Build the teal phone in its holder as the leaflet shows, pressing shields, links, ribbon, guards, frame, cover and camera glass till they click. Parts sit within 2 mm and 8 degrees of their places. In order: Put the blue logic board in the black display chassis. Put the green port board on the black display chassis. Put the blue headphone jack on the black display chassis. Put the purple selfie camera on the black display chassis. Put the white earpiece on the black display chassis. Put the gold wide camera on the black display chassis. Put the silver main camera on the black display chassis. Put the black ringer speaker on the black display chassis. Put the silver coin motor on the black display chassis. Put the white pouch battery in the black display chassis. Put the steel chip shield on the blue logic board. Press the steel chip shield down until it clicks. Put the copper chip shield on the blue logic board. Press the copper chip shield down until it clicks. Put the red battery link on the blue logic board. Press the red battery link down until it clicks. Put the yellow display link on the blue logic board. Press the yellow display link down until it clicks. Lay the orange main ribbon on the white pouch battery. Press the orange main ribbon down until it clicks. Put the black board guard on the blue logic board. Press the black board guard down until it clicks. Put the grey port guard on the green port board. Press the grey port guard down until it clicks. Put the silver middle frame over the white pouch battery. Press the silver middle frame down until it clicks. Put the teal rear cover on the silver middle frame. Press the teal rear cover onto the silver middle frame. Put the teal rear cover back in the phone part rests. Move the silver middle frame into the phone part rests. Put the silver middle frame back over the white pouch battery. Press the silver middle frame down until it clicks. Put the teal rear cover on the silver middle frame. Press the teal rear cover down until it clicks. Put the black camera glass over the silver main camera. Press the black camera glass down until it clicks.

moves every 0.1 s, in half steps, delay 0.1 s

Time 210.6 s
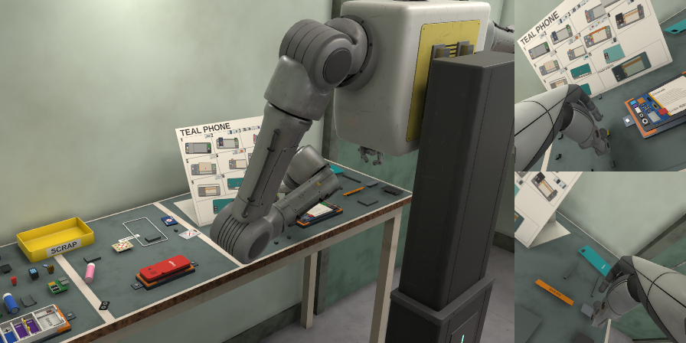C521 R602648654500600500436500577008t517533623i518568624m507547580r489544571e685543618 L519660570506600506573500432007t517466622i518432624m507453581r489456571e495620470

L485500486500498500500
L491498492
L494498495
hold
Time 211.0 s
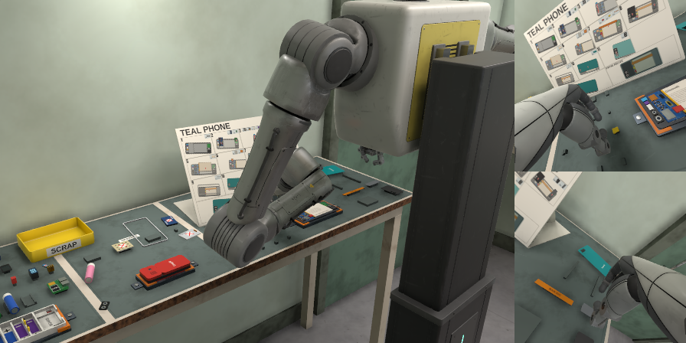C521 R602648654500600500436500577008t517533623i518568624m507547580r489544571e685543618 L516660568506600506574500433007t517466622i518432624m507453581r489456571e493620468

hold
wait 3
L504510501500496500500
L509520503500494500500
L514532504500494500500
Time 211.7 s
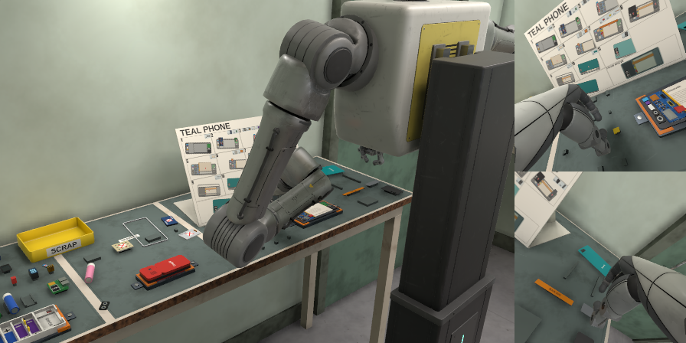C521 R602648654500600500436500577008t517533623i518568624m507547580r489544571e685543618 L516662569506600506575500434007t517466622i518432624m507453581r489456571e495620469

L514540504502494499500
L507534502
L502520499
L499510498
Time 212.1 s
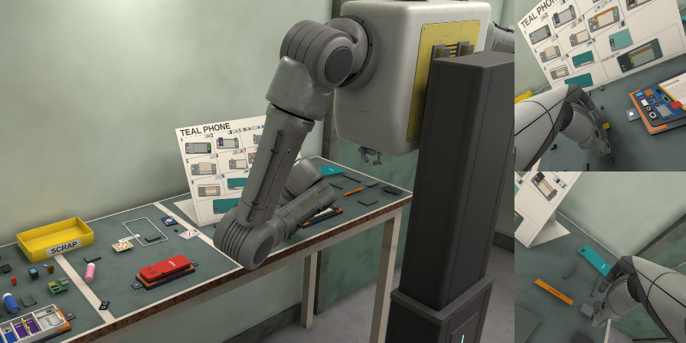C521 R602648654500600500436500577008t517533623i518568624m507547580r489544571e685543618 L518669570506600507577500437007t517466622i518432624m507453581r489456571e499621469

L499506498
Le495498506
hold
hold
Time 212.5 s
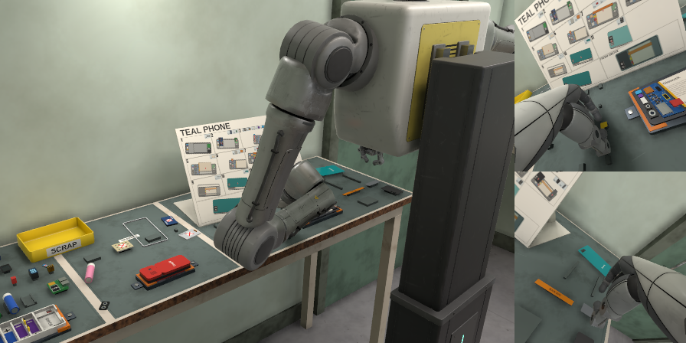C521 R602648654500600500436500577008t517533623i518568624m507547580r489544571e685543618 L518670570506600507577500437007t517466622i518432624m507453581r489456571e498621469

hold
Lt500497500i500503500
Lt501495500i501505500
hold
Lt501495500i501505500
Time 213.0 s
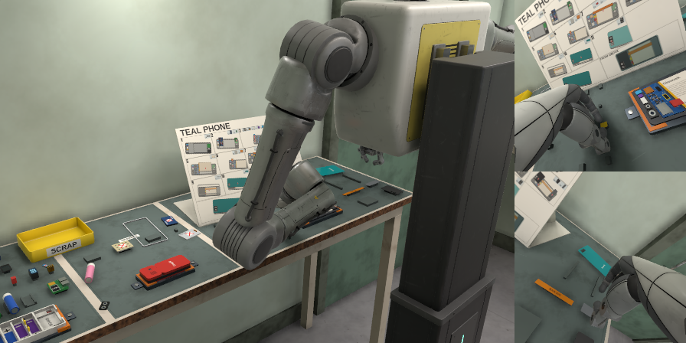C521 R602648654500600500436500577008t517533623i518568624m507547580r489544571e685543618 L518670570506600507577500437001t518462622i519436624m507453581r489456571e498621469

Lt501495500i500505500
Lt501495500i500505500
Lt500499499i500501499
Lt500498499i500502499m500500498r500500498
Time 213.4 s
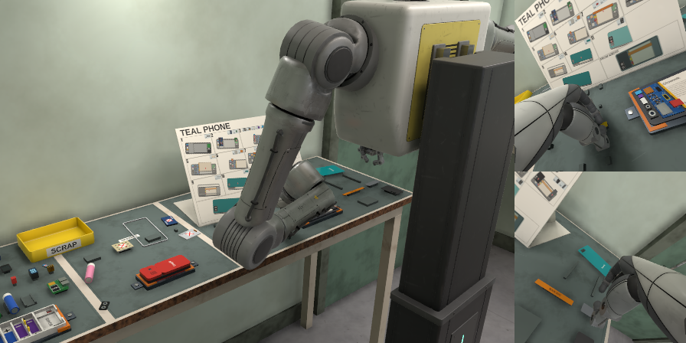C521 R602648654500600500436500577008t517533623i518568624m507547580r489544571e685543618 L518670570506600507577500437000t518460622i519439624m507453581r489456571e498621469

Lm500500497r500500497
L501496498t500496499i500503499m500500497r500500497
L501490498m500500497r500499497
L501484498
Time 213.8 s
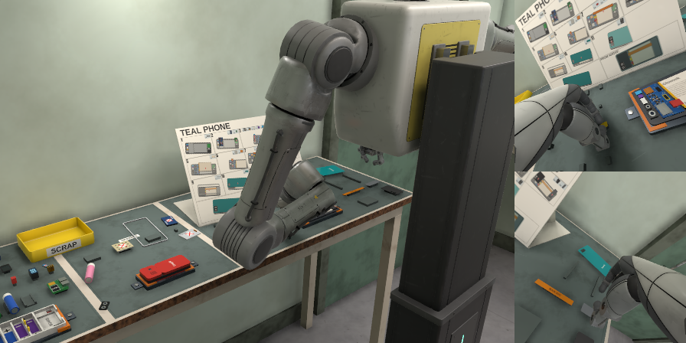C521 R602648654500600500436500577008t517533623i518568624m507547580r489544571e685543618 L518669570506600507577500436000t518460623i519439624m507453577r489456568e498621469

L499478498
L499472498t500497499m500500498
L511470507500502500500
L528476525e512504538
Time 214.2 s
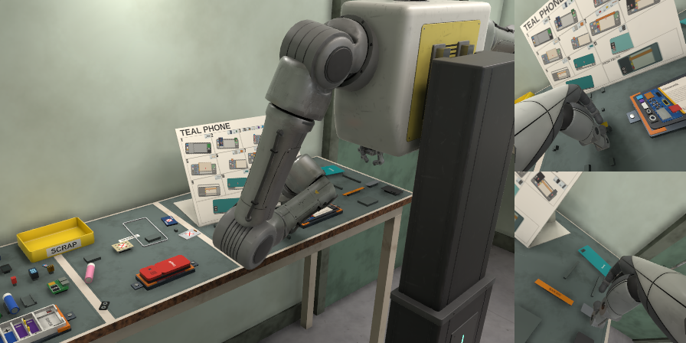C521 R602648654500600500436500577008t517533623i518568624m507547580r489544571e685543618 L519664570506600507577500436000t518460623i519439624m507453575r489455567e499621470

L546484542500504500500e524506558
L561492555502504499500e537508566
L569496561502504499500e546506570
L571498562502504499500e549502573
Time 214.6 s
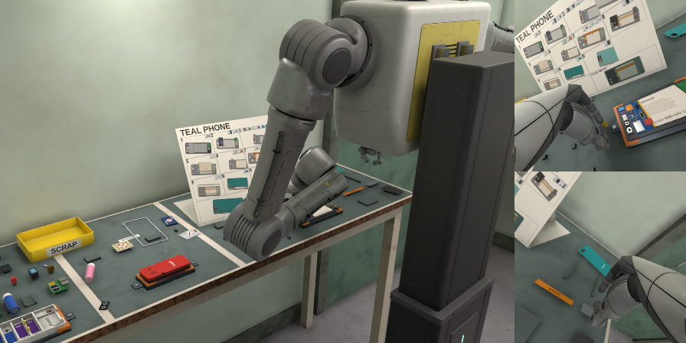C521 R602648654500600500436500577008t517533623i518568624m507547580r489544571e685543618 L531662581506600507575500434000t518460623i519439624m507453575r489455567e506623483

L561500555e542498562
L543500539502502499500
L526502523502502499500
L513506509
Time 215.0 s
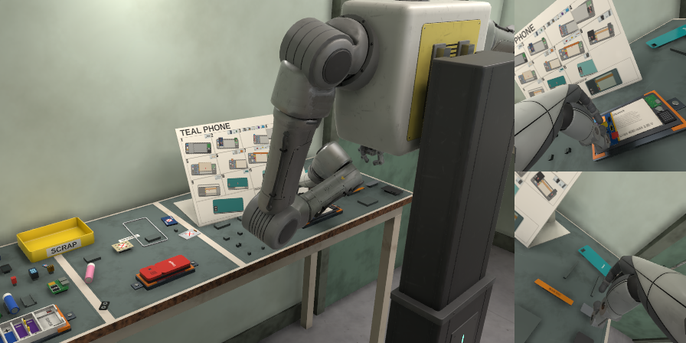C521 R602648654500600500436500577008t517533623i518568624m507547580r489544571e685543618 L541663590506599508574500433000t518460623i519439624m507453575r489455567e513622492

L504506501
L502504499
hold
L499500498
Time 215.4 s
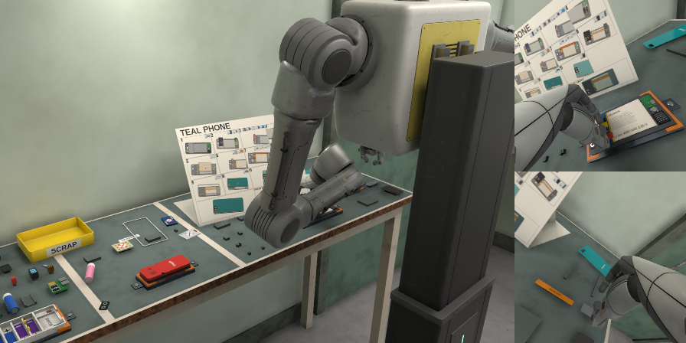C521 R602648654500600500436500577008t517533623i518568624m507547580r489544571e685543618 L541664591507599508574501433000t518460623i519439624m507453575r489455567e513622493

hold
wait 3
L501504498
L501510498499498498500
L499512498
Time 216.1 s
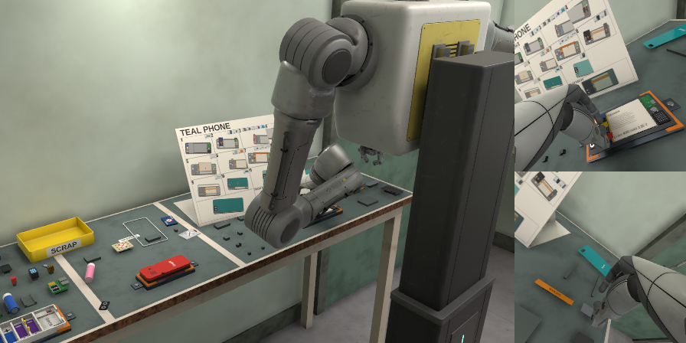C521 R602648654500600500436500577008t517533623i518568624m507547580r489544571e685543618 L541665591507599508574501433000t518460623i519439624m507453575r489455567e514623492

L499512498t499496499
L499508496t499496499
L501504496t499496499
L499502498t499497498
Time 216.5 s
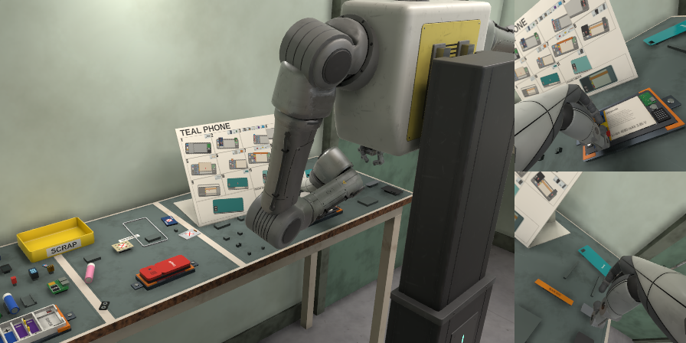C521 R602648654500600500436500577008t517533623i518568624m507547580r489544571e685543618 L541667591507599508575500433000t518459623i519439624m507453575r489455567e514623492

L499502498t499497499i500502500
Lt500499500i500501500
Lt500500501i500499500
Lt500501500
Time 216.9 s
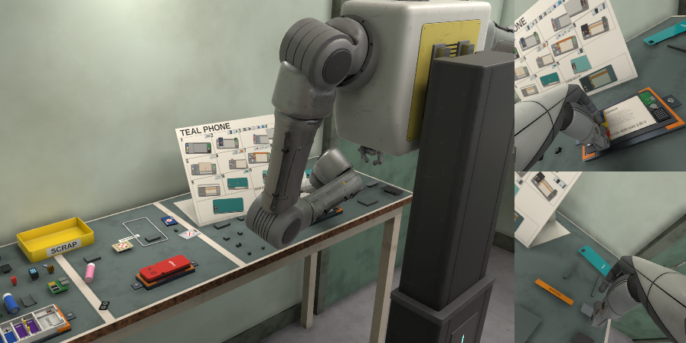C521 R602648654500600500436500577008t517533623i518568624m507547580r489544571e685543618 L541667591507599508575500433000t518459623i519439624m507453575r489455567e514623492

Lt500502500i500499500
Li500498500
Lt499505501i499496500
Lt499506501
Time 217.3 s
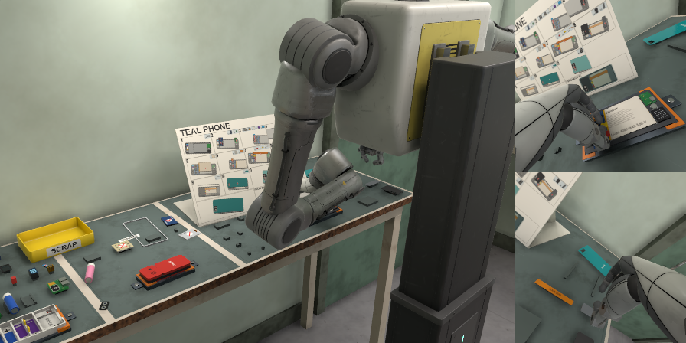C521 R602648654500600500436500577008t517533623i518568624m507547580r489544571e685543618 L541667591507599508575500433000t518460622i519438624m507453575r489455567e514623492

Lt499506501
Lt499506501
hold
L501494498
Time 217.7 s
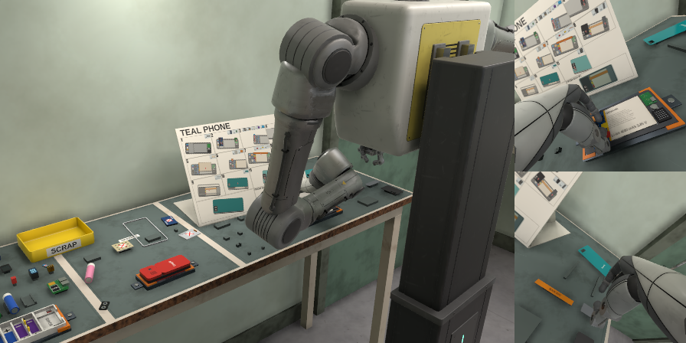C521 R602648654500600500436500577008t517533623i518568624m507547580r489544571e685543618 L541667591507599508575500433005t517465622i518435624m507453575r489455567e514623492

L501488498
L501486498
L501486496500502500500t500500499i500498499m500500502r500501502
L502486487489510499500t500502499i500495500r500501503e486496510
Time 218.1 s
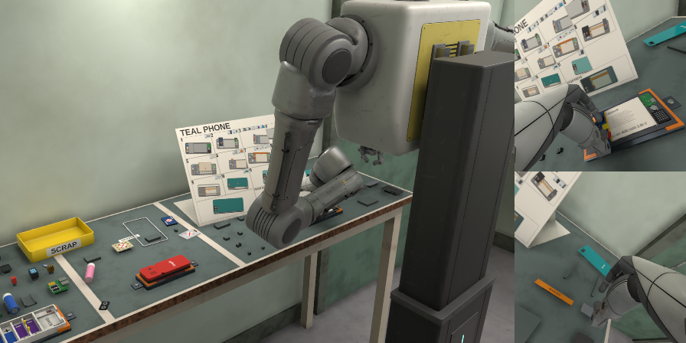C521 R602648654500600500436500577008t517533623i518568624m507547580r489544571e685543618 L541665591507599508575500433007t517468623i518435624m507453575r489455567e514623492

L502488479478518496500t499503499i499494500m499500502r500501504
L503490476475518495500m499500504
L502492480479516494500
L502494485486510496500
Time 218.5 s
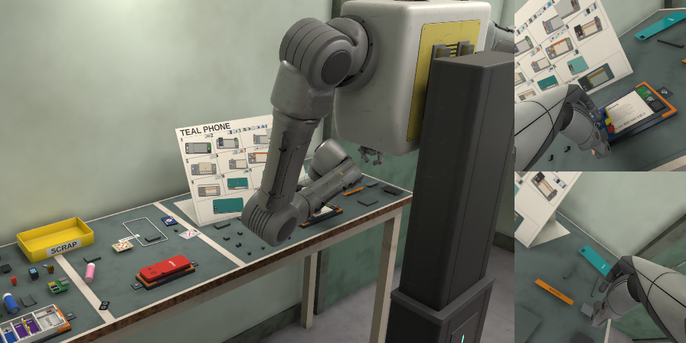C521 R602648654500600500436500577008t517533623i518568624m507547580r489544571e685543618 L542664586510599494567489427013t516470622i518428624m507454578r489457571e511622494

L501496489491506497500
hold
hold
hold
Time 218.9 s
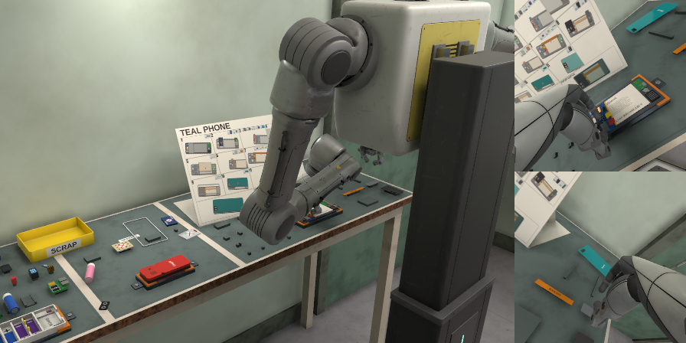C521 R602648654500600500436500577008t517533623i518568624m507547580r489544571e685543618 L542663585511599487564483425014t516471622i518428624m506454580r489457571e511622495

hold
L507502508501502502500
L511506515
L510508512
L503508503
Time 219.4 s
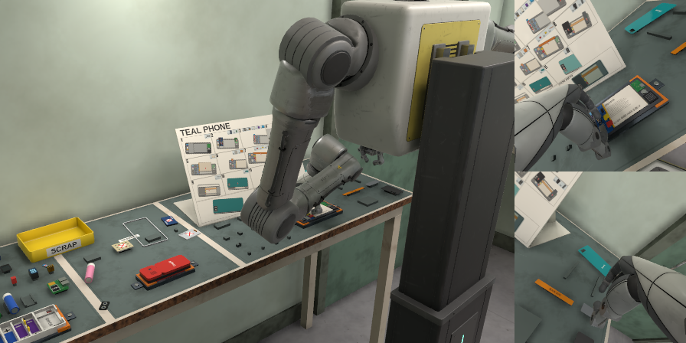C521 R602648654500600500436500577008t517533623i518568624m507547580r489544571e685543618 L544664587510599487563483424014t516471622i518428624m506454580r489457571e512621497

L499506498
L499506496
L501506496
L501506498
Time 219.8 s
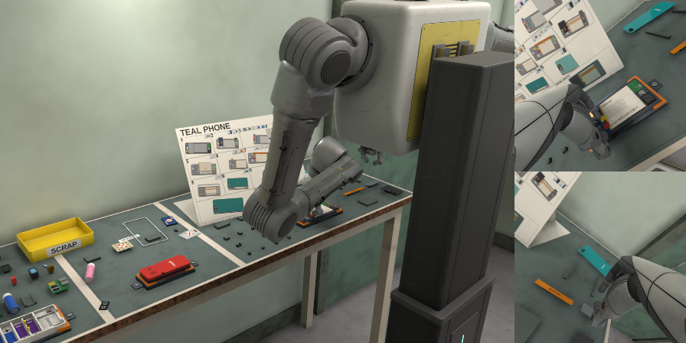C521 R602648654500600500436500577008t517533623i518568624m507547580r489544571e685543618 L544666587511599487563484424014t516471622i518428624m506454580r489457571e512621497

L499508498
L499510498
L501516496
L503524495
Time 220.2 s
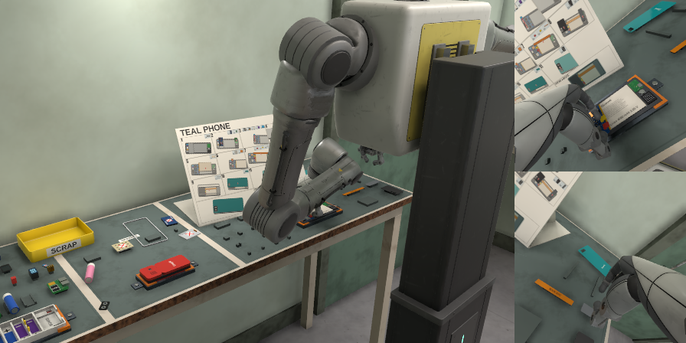C521 R602648654500600500436500577008t517533623i518568624m507547580r489544571e685543618 L543667588510599488563484424013t516471622i518430622m506454580r489457571e512621496

L503528495i499497503
L505532494
L506530492i498494506e499500502
L508526491i498492508
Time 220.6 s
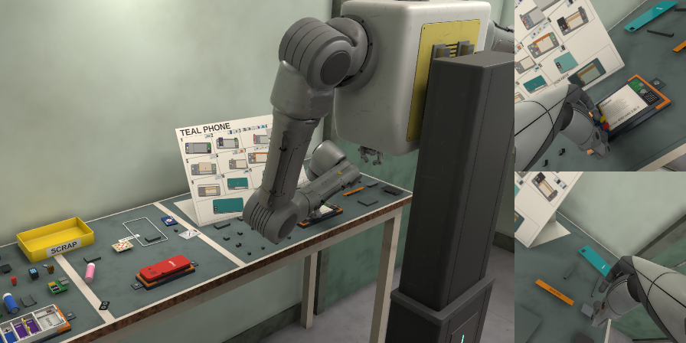C521 R601648653500600500436500577008t517533623i518568624m507547580r489544571e685543618 L543668588510599490564486424011t516471622i519433618m506454580r489457571e512621496

L508512491i497490509
L508498491i497489510
L506488492i497488510
L504484493i498489508
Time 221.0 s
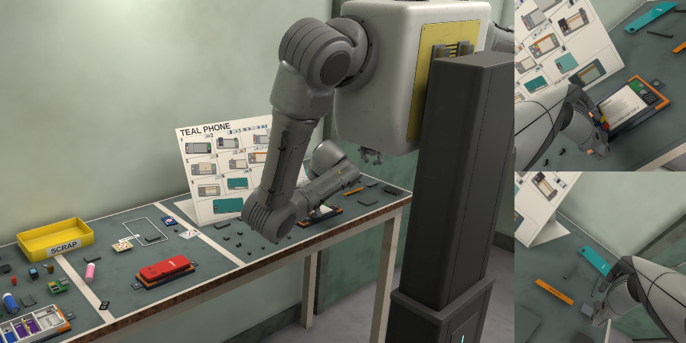C521 R602648654500600500436500577008t517533623i518568624m507547580r489544571e685543618 L544667588510599489563485424013t516471622i518430623m506454580r489457571e512621497

L501486496498500501500i498490505
L499488496501500502500i499494502
L499486496504500505500i499497499
L499482496508500506500i501506496
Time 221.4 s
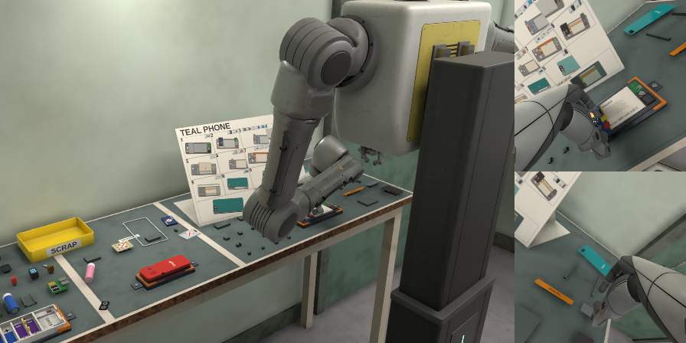C521 R602648654500600500436500577008t517533623i518568624m507547580r489544571e685543618 L544664588509599489563486424018t516471622i516420629m506453580r489457571e512621497

L494478502511500509500i502507495
L487478506514500510500i501506496
L483482507511500509500
L487490504508500506500
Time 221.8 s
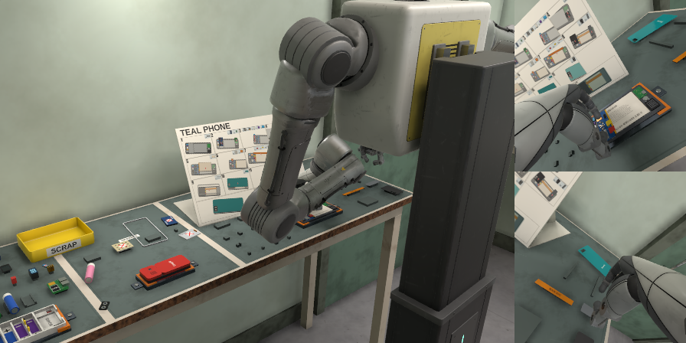C521 R602648654500600500436500577008t517533623i518568624m507547580r489544571e685543618 L542660589503600497564496423014t516471622i518427624m506453580r489457571e510621496

L492494502506500505500i500501500e489496505
L496496501
hold
hold
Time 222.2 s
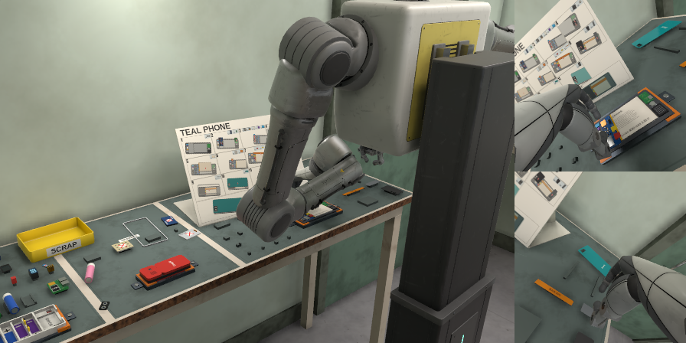C521 R602648654500600500436500577008t517533623i518568624m507547580r489544571e685543618 L540659590500600500564500423014t516471622i518428624m506453580r489457571e509621496

hold
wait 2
L493508496494500495500
L484520496488500489500
L479526498483500484500
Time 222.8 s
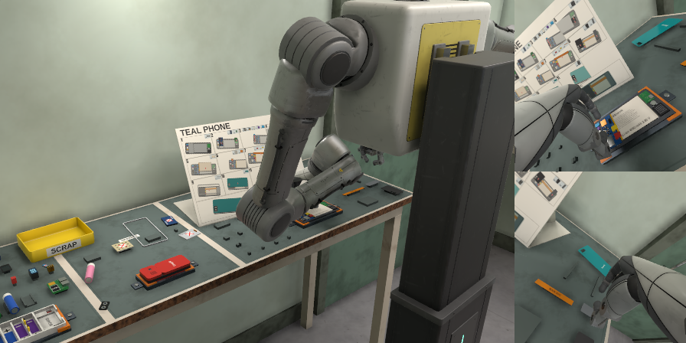C521 R602648654500600500436500577008t517533623i518568624m507547580r489544571e685543618 L539661590504600496564494423014t516471622i518428624m506453580r489457571e508621496

L480524498483500486500
L489518497489500491500
L497512497
L499506496
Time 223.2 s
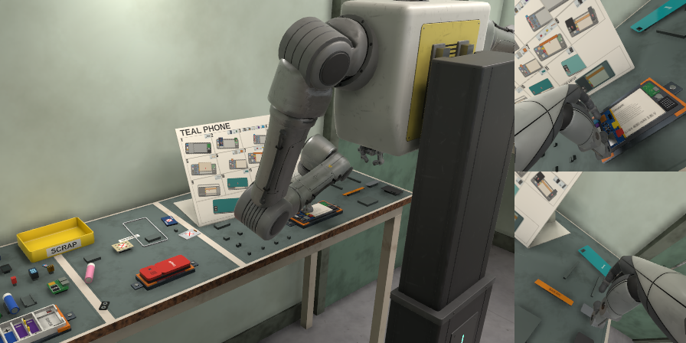C521 R602648654500600500436500577008t517533623i518568624m507547580r489544571e685543618 L536665590511599487563483424014t516471622i518428624m506453580r489457571e508620497

L499506496
L499506496
L499506498
L499506498
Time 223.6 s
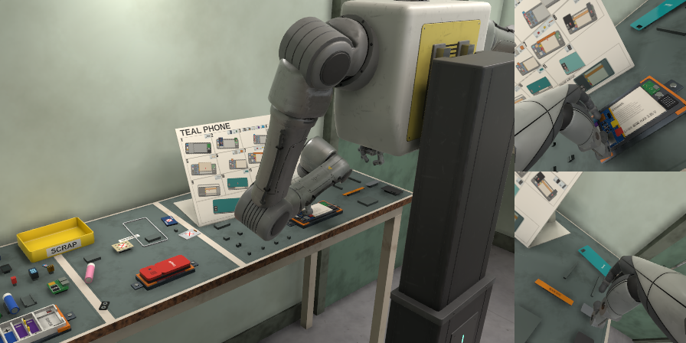C521 R602648654500600500436500577008t517533623i518568624m507547580r489544571e685543618 L536666589511599487563484424014t516471622i518428623m506453580r489457571e508620497

L501510498
L501516498
L501522496
L503528495i499496503
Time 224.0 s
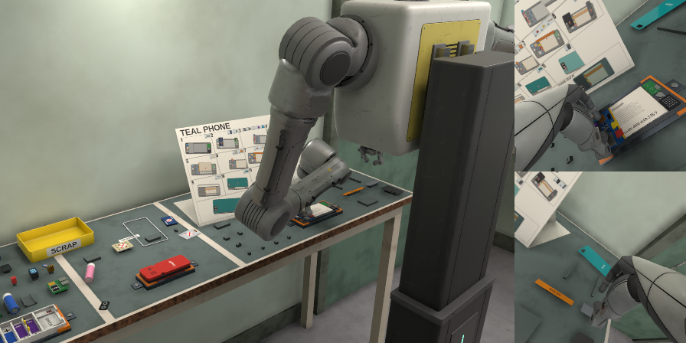C521 R602648654500600500436500577008t517533623i518568624m507547580r489544571e685543618 L536668590510599488563485424012t516471622i519432620m506454580r489457571e508620497

L503532495i499494505
L504530493i498492507
L504526493i498490508
L505514490i497488509e497500503
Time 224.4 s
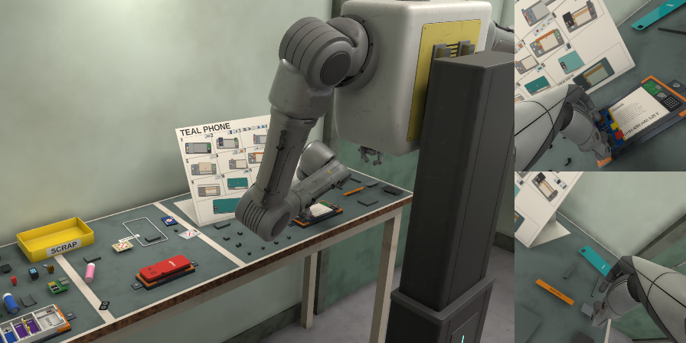C521 R602648653500600500436500577008t517533623i518568624m507547580r489544571e685543618 L536668590510599490564486424011t516471622i519435618m506454580r489457571e508620497

L503500491i497487510
L501490491i497486509
L500484494i497486508
L500484494498500501500i497487505
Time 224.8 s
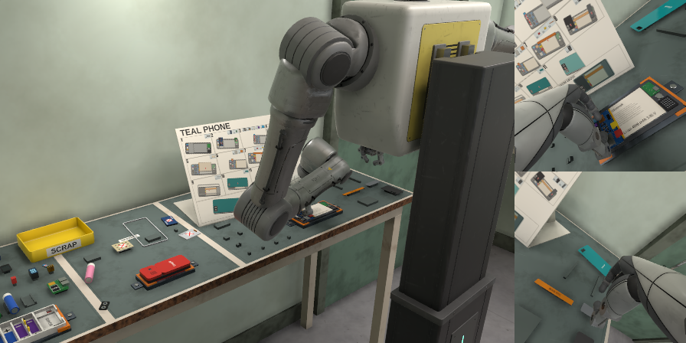C521 R602648654500600500436500577008t517533623i518568624m507547580r489544571e685543618 L537666590510599488563484424014t516471622i517427626m506453580r489457571e507620497

L499486496503500503500
L499486496506500505500i499496500
L499482498508500506500i501506496
L492478500509500510500i502509495
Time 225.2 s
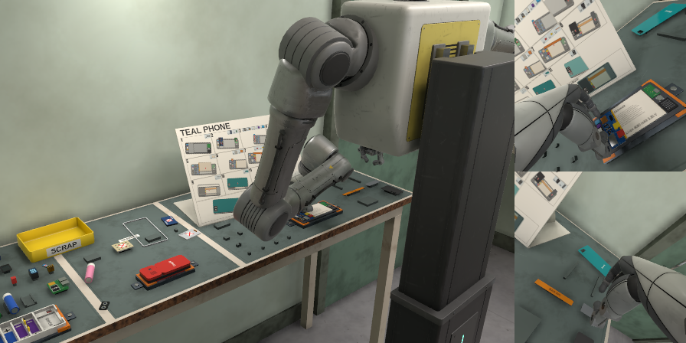C521 R602648654500600500436500577008t517533623i518568624m507547580r489544571e685543618 L536663590508599492564489424018t516471622i516420628m506453580r489457571e507620496

L485476505512500511500i502508496
L483482505511500509500
L487488504508500506500
L490494501506500505500
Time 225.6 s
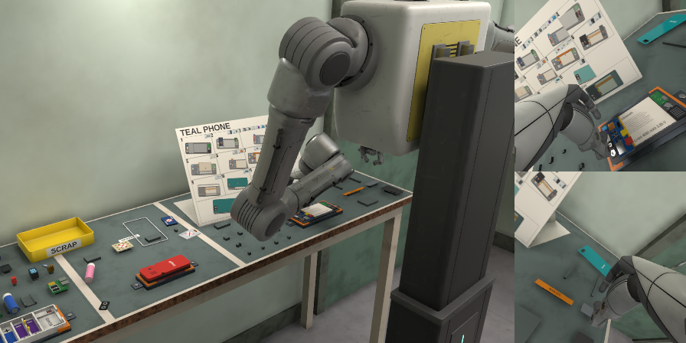C521 R602648654500600500436500577008t517533623i518568624m507547580r489544571e685543618 L533659591501600499564498423014t516471622i518427624m506453580r489457571e505620496

hold
hold
L499498498
hold
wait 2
